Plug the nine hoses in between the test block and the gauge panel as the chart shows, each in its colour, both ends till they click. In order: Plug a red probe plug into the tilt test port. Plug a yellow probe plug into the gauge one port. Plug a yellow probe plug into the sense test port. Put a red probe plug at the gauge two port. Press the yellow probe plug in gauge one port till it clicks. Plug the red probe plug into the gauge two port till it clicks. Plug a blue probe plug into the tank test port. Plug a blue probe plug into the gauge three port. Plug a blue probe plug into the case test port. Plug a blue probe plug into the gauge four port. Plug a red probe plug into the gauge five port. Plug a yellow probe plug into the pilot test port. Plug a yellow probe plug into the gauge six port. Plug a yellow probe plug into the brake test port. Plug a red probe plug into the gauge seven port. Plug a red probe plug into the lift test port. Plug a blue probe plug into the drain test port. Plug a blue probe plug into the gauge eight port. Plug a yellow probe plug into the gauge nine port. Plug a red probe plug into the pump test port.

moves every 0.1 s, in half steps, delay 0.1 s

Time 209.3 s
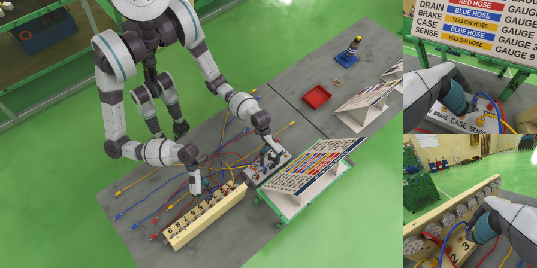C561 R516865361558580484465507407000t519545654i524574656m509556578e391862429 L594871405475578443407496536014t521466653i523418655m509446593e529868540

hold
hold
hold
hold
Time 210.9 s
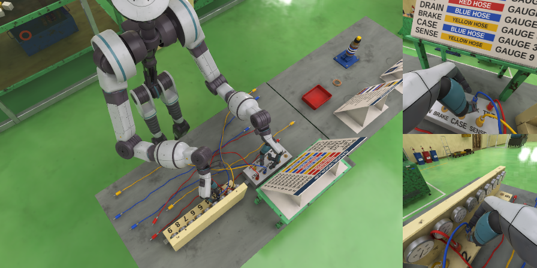C561 R525872360552585486456513411000t515545653i524574655m509556578e407862429 L594871405475578443407496536014t521466653i523418655m509446593e529868540

R502500500
R504500499
R504502501
R502506502
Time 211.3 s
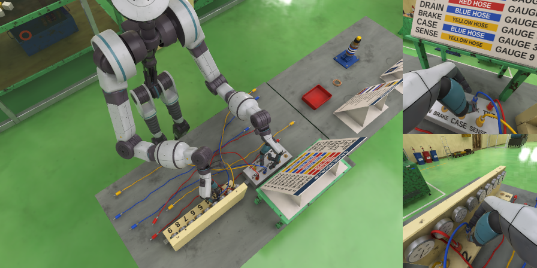C561 R526872360552585486456513411000t515545653i524574655m509556578e407862429 L594871405475578443407496536014t521466653i523418655m509446593e529868540

R500510500
R500510500
hold
hold
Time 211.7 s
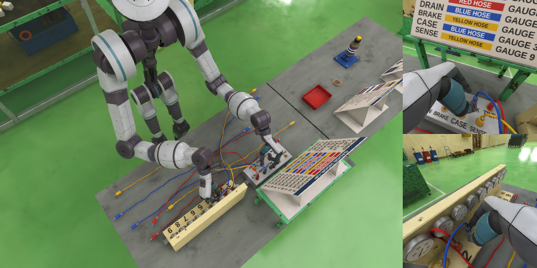C561 R526874360552585486456513411000t515545653i524573655m509556578e407863430 L594871405474578443407496536014t521466653i523418655m509446593e529868540

hold
hold
hold
R500500498
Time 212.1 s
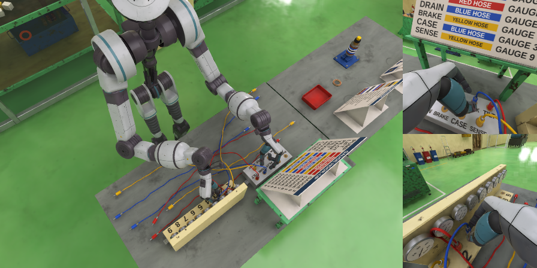C561 R526874360552585486456513411000t515545653i524573655m509556578e407863430 L594871405475578443407496536014t521466653i523418655m509446593e529868540

R501500496
R501502496
hold
R500504500
R500504500
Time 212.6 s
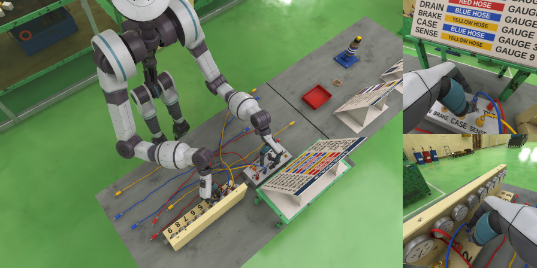C561 R526874359552585486456513411000t515545653i524573655m509556578e407863430 L594871405475578443407496536014t521466653i523418655m509446593e529868540

hold
hold
hold
R500508500t505516495i502485495
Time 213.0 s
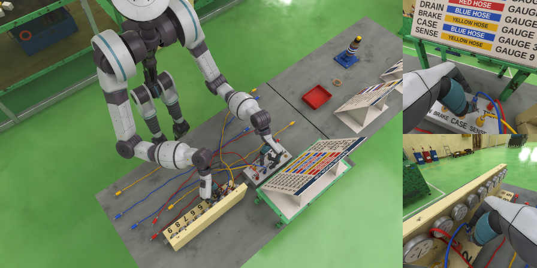C561 R526874359552585486456513411000t515545653i524573655m509556578e407863430 L594871405475578443407496536014t521466653i523418655m509446593e529868540

R500514500t504512497i502488497
Rt501504499i500496499
R500506500t500499500i500501500
R500498500
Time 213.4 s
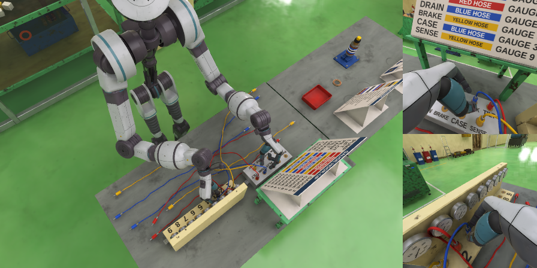C561 R526876359552585486456513411000t515545653i524574656m509556578e407863430 L594871405474578443407496536014t521466653i523418655m509446593e529868540

R500494500t500499500i500501500
R500488500495494497500t501499500i500501500
R498482500488488492500t501497500i500503500
R496482499486484491500t503494500i499505499m500498503
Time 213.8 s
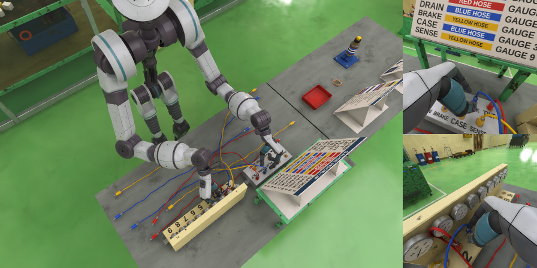C561 R526874359553584486458511410003t515542653i524576656m509556578e406863430 L594871405474578443407496536014t521466653i523418655m509446593e529868540

R496484499486484491500t507503500i501496499m500498515e455496490
Rt506507500i501493500
Rt504507500i501495500
R502502500t501500500i500495500
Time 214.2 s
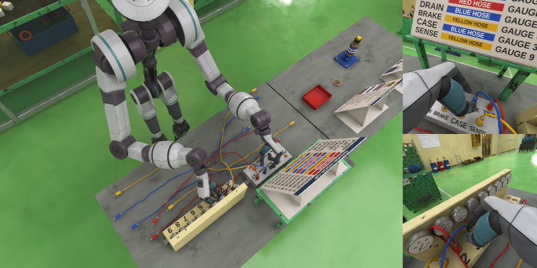C561 R526871359558580484466506406000t521544653i524573655m509554592e399862429 L594871405475578443407496536014t521466653i523418655m509446593e529868540

Rt501501499i500498499
R500504500t501511496i501488496m500500498
R500506500t501507498i501494498m500500496
R500516500
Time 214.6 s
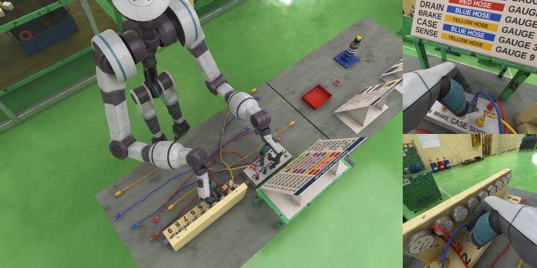C561 R526872359558580484466506406000t521545653i524570655m509554592e399863429 L594871405475578443407496536014t521466653i523418655m509446593e529868540

R500530500t501507499i501494499m500500497
R500542500t500506499i500495499m500500498
R500550502i500495499
R502548500t499506498
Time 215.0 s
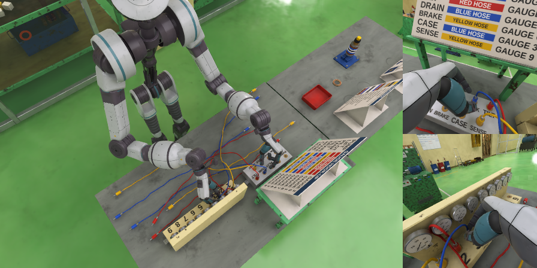C561 R525874359559579483466506406000t523545653i525570655m509554588e398863430 L594871406475578443407496536014t521466653i523418655m509446593e529868540

R504538499t499504499i500497499
R506518499t499502500i500499500
R502498502t499500500i500501500e502496491
R487484507
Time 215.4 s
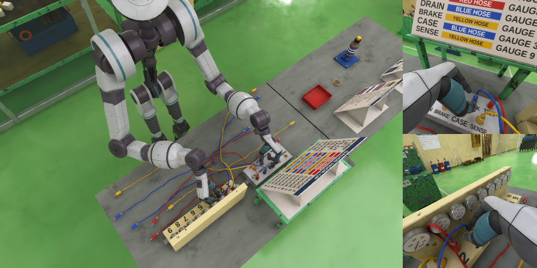C561 R525874359559579484466506406000t524544653i525570655m509554588e397863431 L593872406474578443407495536014t521466653i523418655m509446593e528868541

R470476512t499499500i499501500
R471478510t500498500
Rt499496500i499504500m500500502
Rt499493500i499508500m500500503
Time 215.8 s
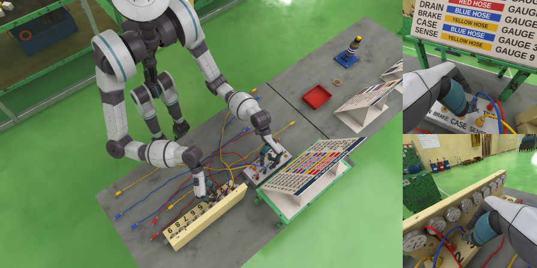C561 R521870361559579484466506406000t523543653i524571655m509554588e394863430 L594870405475578442407496536014t521466653i523418655m509446593e529868540

R502504500t499492500i499510500
Rm500500503
hold
Rm500500502
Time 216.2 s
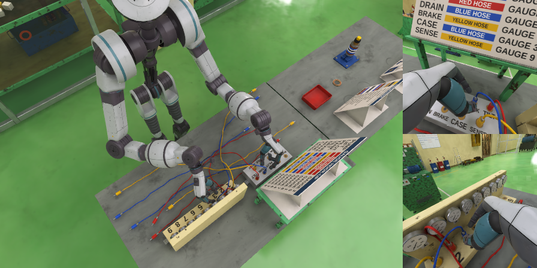C561 R521870361558580484466506406012t522535653i523581655m509554591e394863430 L594871405475578443407496536014t521466653i523418655m509446593e529868540

R496502503
hold
hold
hold
hold
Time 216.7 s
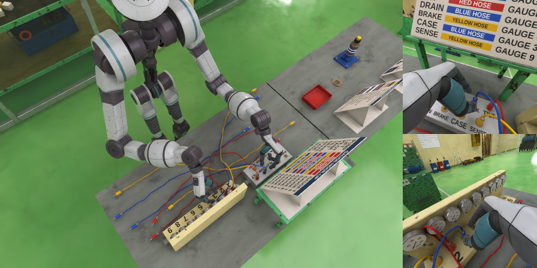C561 R520870361558580484466506406013t522534653i523582655m509554593e394863430 L594871405475578443407496536014t521466653i523418655m509446593e529868540

R474472513499496506500 L489472529506502497500
R450444524497492515500e464484474 L478444557513504491500
R434432525494488524500e457472457 L476432574519506484500
R432450519494484532500 L478448576525508481500
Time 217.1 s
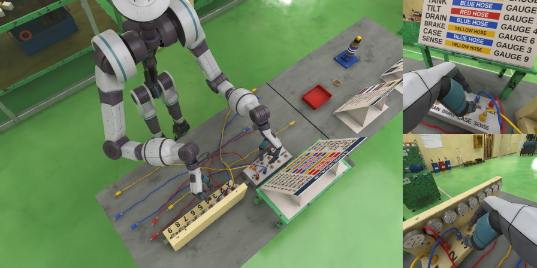C561 R514863364554583484469502405013t522534653i523582655m509554593e390862428 L592863412477581447407498537014t521466653i523418655m509446593e530868544

R430462505493482536500 L484462576528508478500e547480552
R426466496493482538500 L491466579530510478500
R417470494495484538500 L492472587530510478500
R411474495495484538500 L494476593530510478500
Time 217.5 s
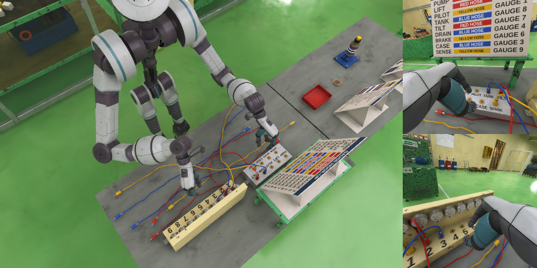C561 R499856365535593485481491402013t522534653i523582655m509554593e381854419 L589856428488592464409505542014t521466653i523418655m509446593e538864554

R404478490493482536500e425444458 L493480599530510478500
R402482486493482536500e417438459 L493482601530510478500
R397488481495482538500e412434466 L495488603531508480500
R396492479495484538500e412432474 L498494604531508480500
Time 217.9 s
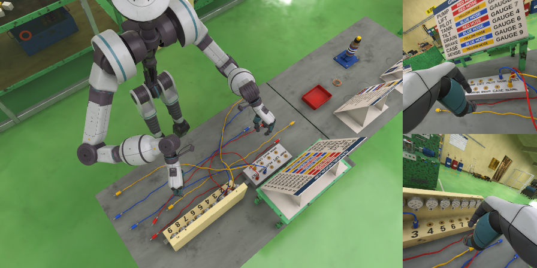C561 R479852363513598482496483402013t522534653i523582655m509554593e366844411 L588852449502598483414511549014t521466653i523418655m509446593e545859568

R396498477493484536500e406428479 L501498608530508478500
R396504477493484536500e406424486 L501504608530510478500
R393508476495484536500 L501510610530508478500
R395506473493484536500 L502510607530508478500
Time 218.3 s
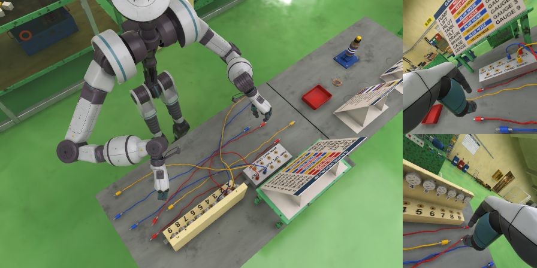C561 R457852358491597478512479403013t522534653i523582655m509554593e347830407 L589852471517599502418513556014t521466653i523418655m509446593e550851587

R397516473493482536500 L502518606531508480500
R399520473493482536500 L504520603530508478500
R403522472495484536500e429408500 L505522599530508478500e505430597
R405526474495484536500 L504528595530508478500e503428591
